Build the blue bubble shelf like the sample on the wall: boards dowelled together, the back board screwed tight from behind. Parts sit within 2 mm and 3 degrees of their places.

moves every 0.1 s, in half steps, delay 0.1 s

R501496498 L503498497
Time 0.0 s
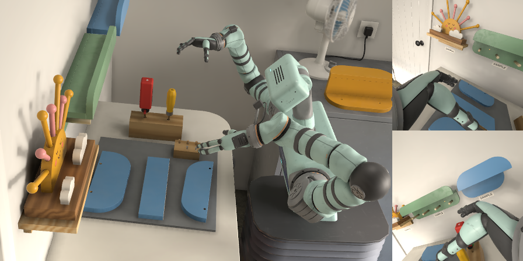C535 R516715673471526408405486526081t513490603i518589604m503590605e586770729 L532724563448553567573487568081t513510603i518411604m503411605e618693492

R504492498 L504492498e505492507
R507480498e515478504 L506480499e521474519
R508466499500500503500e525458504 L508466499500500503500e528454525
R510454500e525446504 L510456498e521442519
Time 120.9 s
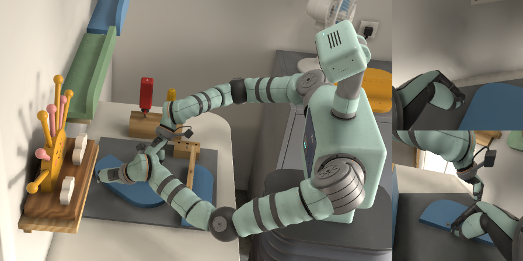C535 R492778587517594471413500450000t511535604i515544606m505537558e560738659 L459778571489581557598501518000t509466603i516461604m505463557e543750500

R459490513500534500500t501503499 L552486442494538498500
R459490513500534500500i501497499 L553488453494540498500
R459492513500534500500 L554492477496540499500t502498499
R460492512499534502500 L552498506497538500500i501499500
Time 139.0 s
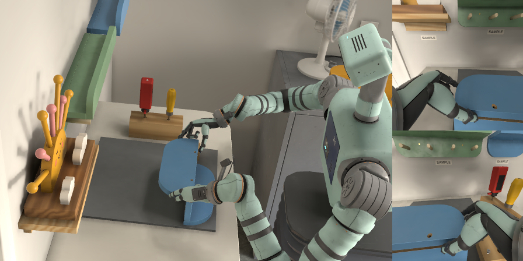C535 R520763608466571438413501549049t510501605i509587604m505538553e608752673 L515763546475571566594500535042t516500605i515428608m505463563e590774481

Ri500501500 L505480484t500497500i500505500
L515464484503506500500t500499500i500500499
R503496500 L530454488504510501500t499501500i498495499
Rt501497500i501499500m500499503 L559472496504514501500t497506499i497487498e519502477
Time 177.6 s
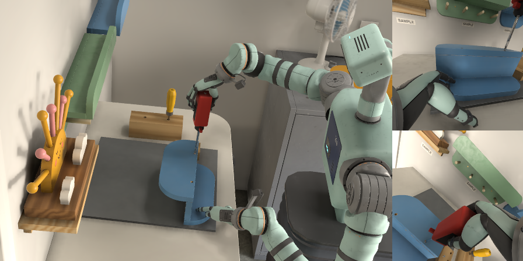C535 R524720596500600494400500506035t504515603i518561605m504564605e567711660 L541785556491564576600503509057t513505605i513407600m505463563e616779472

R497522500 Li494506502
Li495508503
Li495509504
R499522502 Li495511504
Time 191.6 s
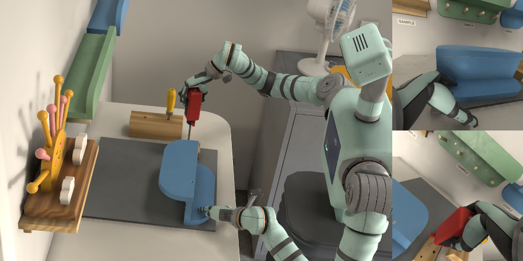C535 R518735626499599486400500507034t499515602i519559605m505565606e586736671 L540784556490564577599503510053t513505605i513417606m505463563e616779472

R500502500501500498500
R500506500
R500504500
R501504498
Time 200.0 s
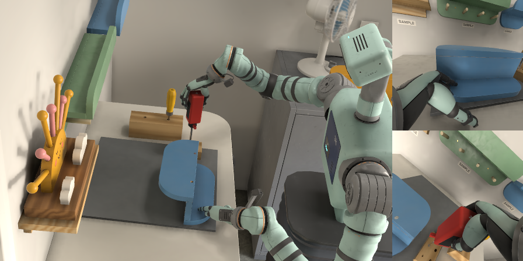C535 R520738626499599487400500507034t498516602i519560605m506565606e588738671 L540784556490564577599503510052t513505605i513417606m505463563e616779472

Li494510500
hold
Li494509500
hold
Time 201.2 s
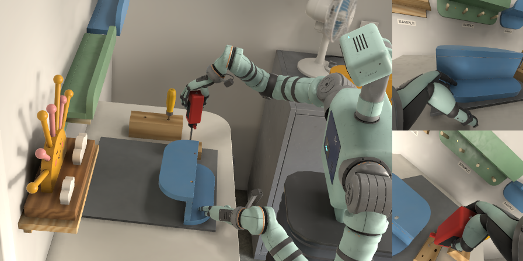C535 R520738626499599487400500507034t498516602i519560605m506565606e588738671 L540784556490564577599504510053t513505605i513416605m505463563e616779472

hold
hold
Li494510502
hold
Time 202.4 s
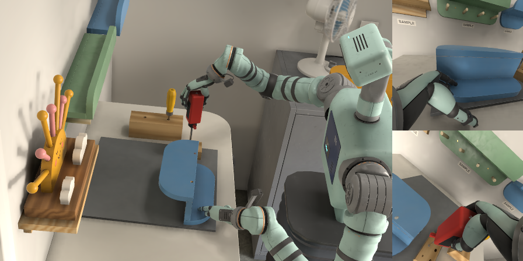C535 R520738626499599487400500507034t498516602i519560605m506565606e588738671 L540784556490564577599504510052t513505605i513417605m505463563e616779472

hold
hold
hold
hold
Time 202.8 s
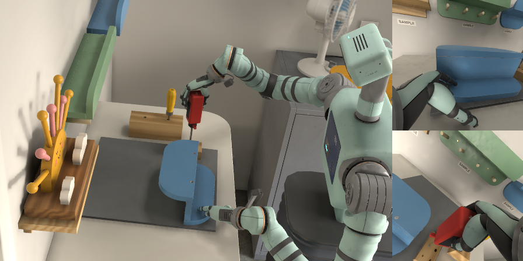C535 R520738626499599487400500507034t498516602i519560605m506565606e588738671 L540784556490564577599504510053t513505605i513416605m505463563e616779472

hold
hold
hold
hold
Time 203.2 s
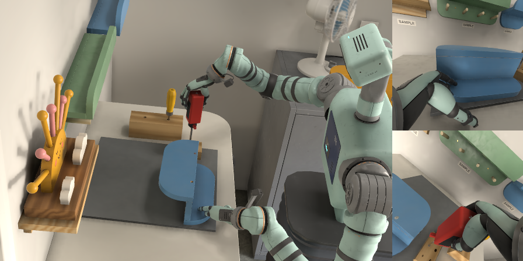C535 R520738626499599487400500507034t498516602i519560605m506565606e588738671 L540784556490564577599504510053t513505605i513416605m505463563e616779472

hold
hold
hold
Li494509501
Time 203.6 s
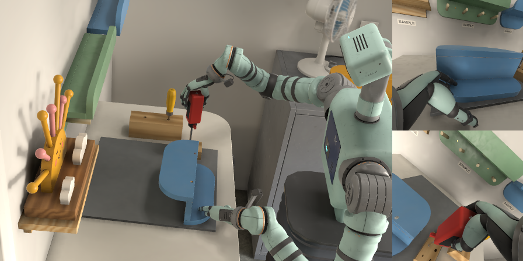C535 R520738626499599487400500507034t498516602i519560605m506565606e588738671 L540784556490564577599504510053t513505605i513416605m505463563e616779472

R500496500
R500488500
R498476499
R500462497
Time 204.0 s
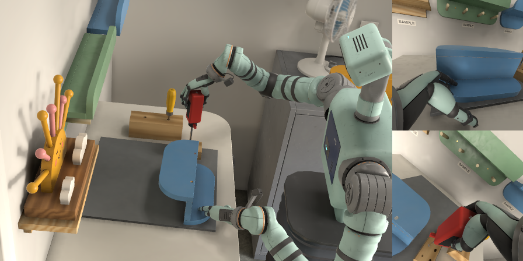C535 R520736626499599487400500507034t499516602i519560605m506565606e587736672 L540784556490564577599504510052t513505605i513417605m505463563e616779472

R501454498
R501448498e487466507
R501456498
R500476500
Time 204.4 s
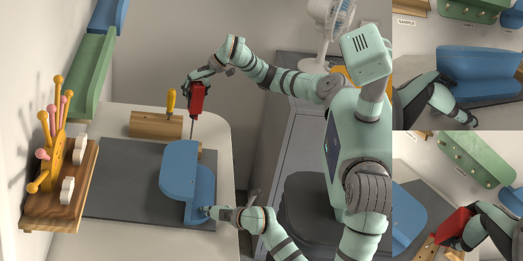C535 R520727626499599487400500507034t499516602i519560605m506565606e584728673 L540784556490564577599504510052t513505605i513417605m505463563e616779472

R500490500 Li493509501
hold
hold
R500476497
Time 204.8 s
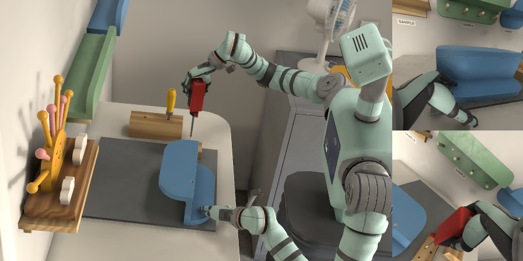C535 R520726627499599487400500507034t499516602i519560605m506565606e584728673 L540784556490564577599504510052t513505605i512417606m505463563e616779472

R499454494
R498434486
R500422472e471436492 Li494508500
R500428452
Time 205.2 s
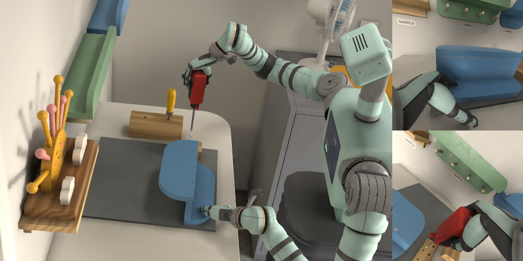C535 R520714624499599487400500507034t499516602i519560605m506565606e580716673 L540784556490564576599504510052t513505605i512417606m505463563e616779472

R501442432
R501466416 Li494508500
R501488406e454478455
R502498404
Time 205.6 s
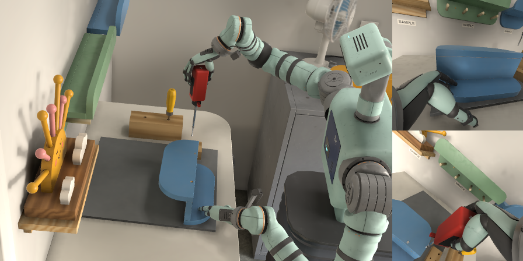C535 R520707606499599487400500507034t499516602i519560605m506565606e570705665 L540784556490564577599504510053t513505605i513416605m505463563e616779472

R501500403
R502500404
R502500404e460486438
R501500406e461488428
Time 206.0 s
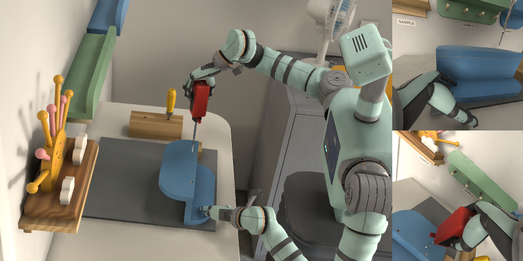C535 R520708585499599487400500507034t499516602i519560605m506565606e561700652 L540784556490564577599504510052t513505605i513417605m505463563e616779472

R500500408e467486430 Li494508501
R501500419t509530492
R501500432
R502498450
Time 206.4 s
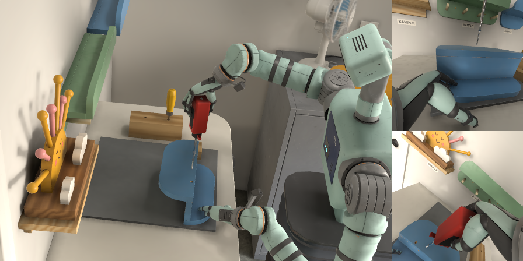C535 R520708567499599488400500507034t498516602i519560605m506565606e555696638 L540784556490563577599504509052t513505605i513417606m505463563e616779472

R502498463
R502498476
R501498483
R502496491e498506490
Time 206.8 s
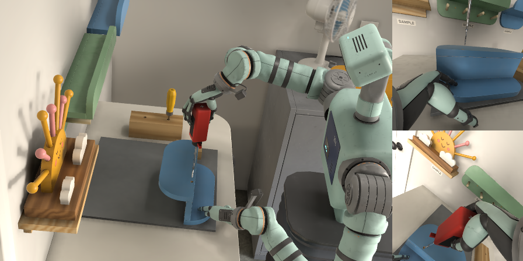C535 R520709560499599487400500507034t498516602i519559605m506565606e554695632 L540784556491564577599504509052t513505605i513417606m505463563e616779472

hold
Li494507500
hold
R500496500 Li493507500
hold
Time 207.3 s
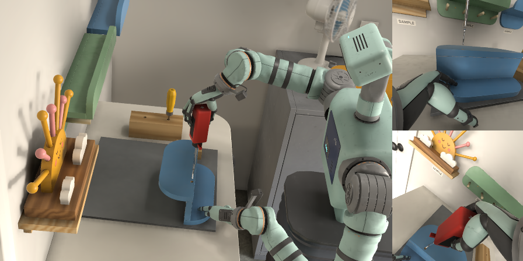C535 R520709560499599487400500507034t498516602i519559605m506565606e554696632 L540784556491564577599504509053t513505605i513417605m505463563e616778472

R502498501
R500504503
R500506503498500499500
R502506501
R502506501
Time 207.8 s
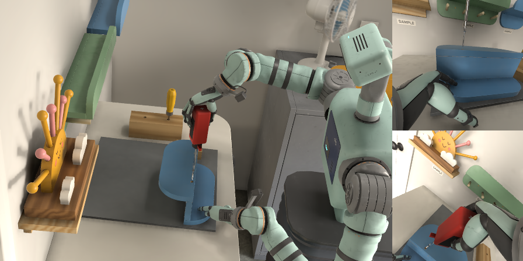C535 R520710560500599486400501507034t498516602i519559605m506565606e554697632 L540784556491564577599504509053t513505605i513416605m505463563e616778472

R500504500
R500504500
R502504501
R502502501
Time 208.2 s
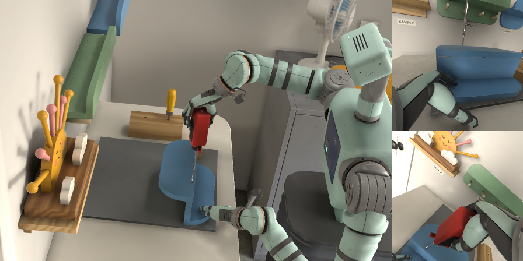C535 R520712560500599486400501507034t498516602i519559605m506565606e554699632 L540784556491564577599504509053t513505605i513416605m505463563e616778472

R500502500
R500502500
hold
hold
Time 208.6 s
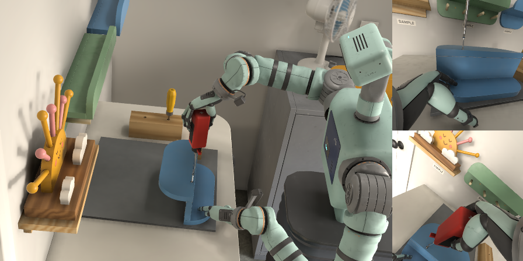C535 R520714560500599486400501507034t498516602i519559605m506565606e554699633 L540784556491564577599504509053t513505605i513416605m505463563e616778472

hold
hold
hold
R502496501
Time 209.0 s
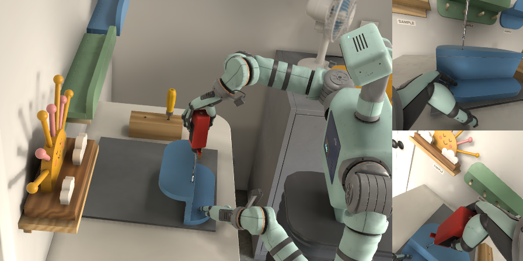C535 R520714560500599486400501507034t498516602i519559605m506565606e554699633 L540784556491564577599504509053t513505605i513416605m505463563e616778472

hold
R502496501
hold
hold
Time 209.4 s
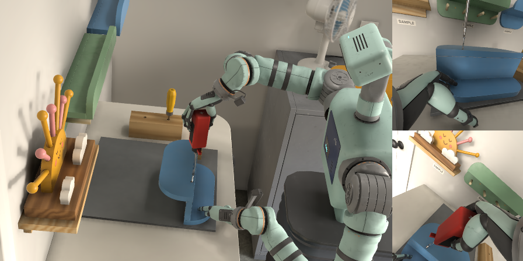C535 R520714560500599486400501507034t498516602i519559605m506565606e554699633 L540784556491564577599504509053t513505605i513416605m505463563e616778472

R502498501
R502504501 Li493507501
R502510501
R500510500
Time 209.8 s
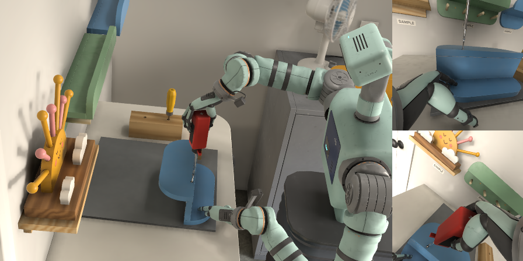C535 R521715561500599486400501507034t498516602i519559605m506565606e554700633 L540784556491564577600503509052t513505605i513417606m505463563e616778472

R500510500
R500508500
R502508501
R503512500 Li493506500
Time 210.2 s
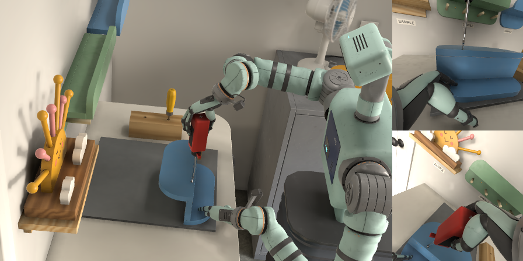C535 R521717561499599486400500507034t498516602i519559605m506565606e554702633 L540784556491564577600503509052t513505605i513417606m505463563e616778472

R500514500
Li493506500
hold
Li493506499
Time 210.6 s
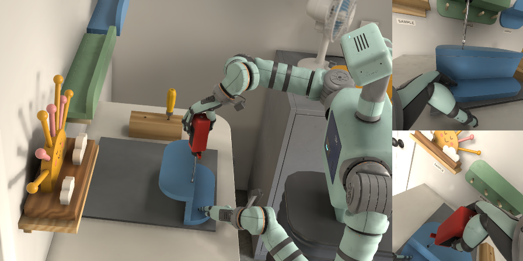C535 R521717561499599486400500507033t497516602i519559605m506565606e554702633 L540784556491564577600503509052t513505605i513417606m505463563e616778472

Li493506499
R500512500 Li493505498
Li493504498
Rt512529493 Li492502497
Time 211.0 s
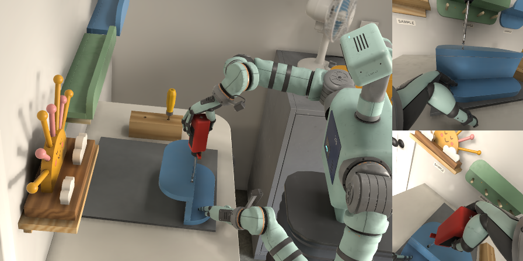C535 R521718561499599486400500507033t497516602i519559605m506565606e554703634 L540784556491564577600503509052t513505605i513417606m505463563e616778472

Rt513533491i498481494m498485496 Li492501497
R500514500t516546479i498471487m498479493 Li492499496
R500518500t517549475i497469485m498478492 Li492498496
R500520500i498468485m499477492 Li492497496
